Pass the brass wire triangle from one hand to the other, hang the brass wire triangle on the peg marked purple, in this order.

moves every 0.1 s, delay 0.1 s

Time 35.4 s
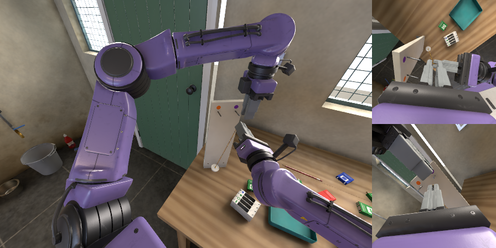C540 R543583350492500600586550506003e605586234 L547574350500600500508500400013e466531330

hold
hold
hold
hold
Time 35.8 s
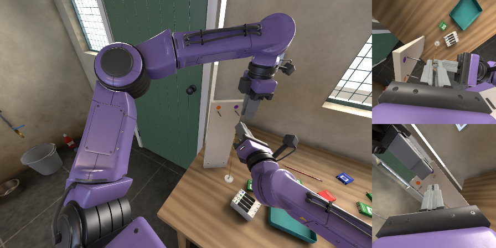C540 R543583350492500600586550507003e605586234 L547574350500600500508500400013e466531330

L500499499
hold
hold
hold
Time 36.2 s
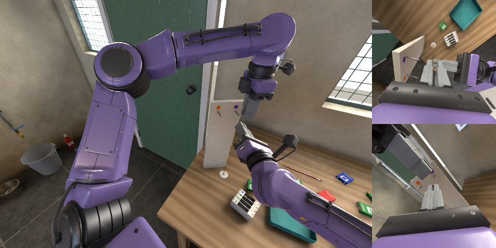C540 R543583350492500600586550507003e605586234 L547574350500600500508500400013e466531330

hold
hold
hold
hold
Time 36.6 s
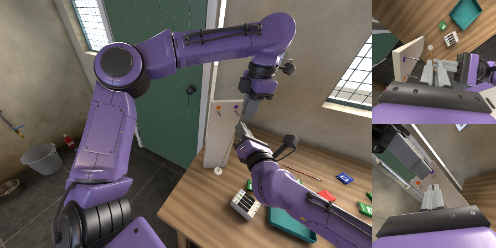C540 R543583350492500600586550507003e605586234 L547574350500600500508500400013e466531330

hold
hold
hold
hold
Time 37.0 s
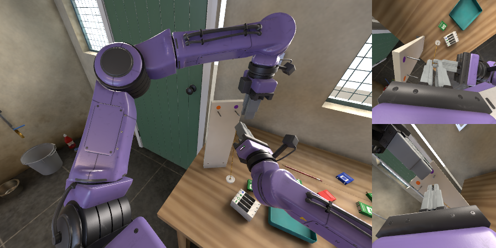C540 R543583350492500600586550507003e605586234 L547574350500600500508500400013e466531330

hold
hold
hold
hold
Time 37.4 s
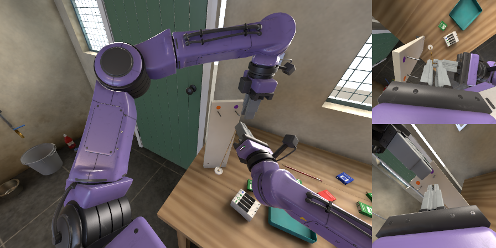C540 R543583350492500600586550507003e605586234 L547574350500600500508500400013e466531330

hold
hold
hold
hold
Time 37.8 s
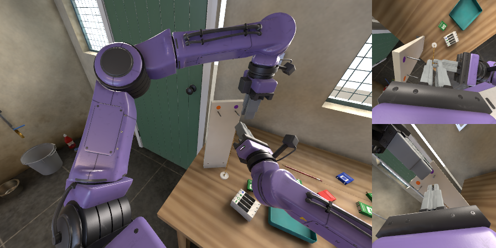C540 R543583350492500600586550507003e605586234 L547574350500600500508500400013e466531330

hold
hold
hold
hold
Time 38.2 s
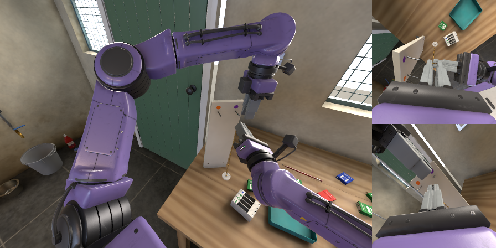C540 R543583350492500600586550507003e605586234 L547574350500600500508500400013e466531330

hold
hold
hold
hold
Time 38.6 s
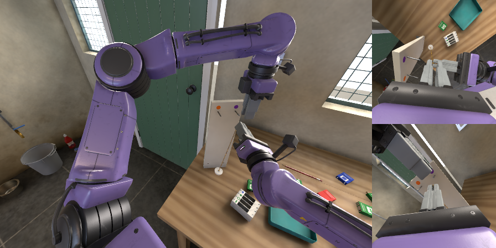C540 R543583350492500600586550507003e605586234 L547574350500600500508500400013e466531330

hold
hold
hold
hold
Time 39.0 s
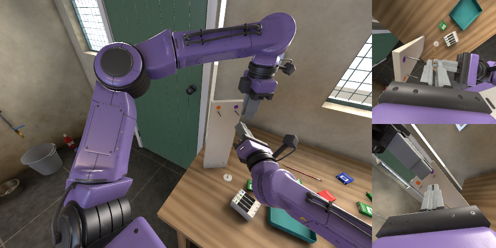C540 R543583350492500600586550507003e605586234 L547574350500600500508500400013e466531330

hold
hold
hold
hold
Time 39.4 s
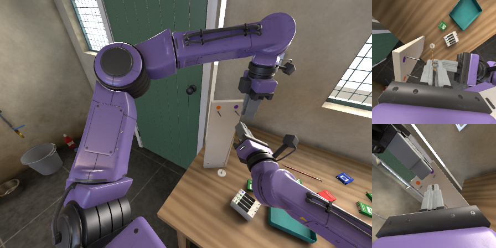C540 R543583350492500600586550507003e605586234 L547574350500600500508500400013e466531330

hold
hold
hold
hold
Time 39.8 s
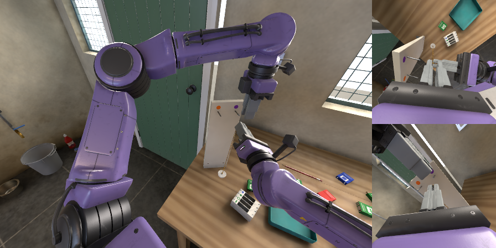C540 R543583350492500600586550507003e605586234 L547574350500600500508500400013e466531330

hold
hold
hold
hold
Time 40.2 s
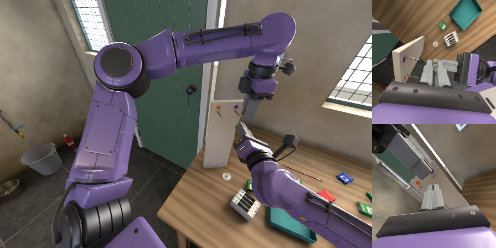C540 R543583350492500600586550507003e605586234 L547574350500600500508500400013e466531330

hold
hold
hold
hold
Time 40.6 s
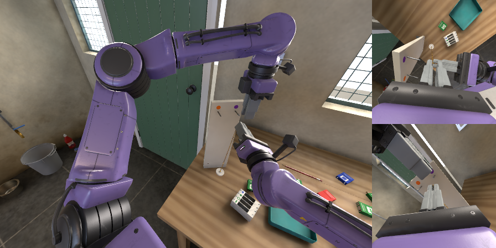C540 R543583350492500600586550507003e605586234 L547574350500600500508500400013e466531330

hold
hold
hold
hold
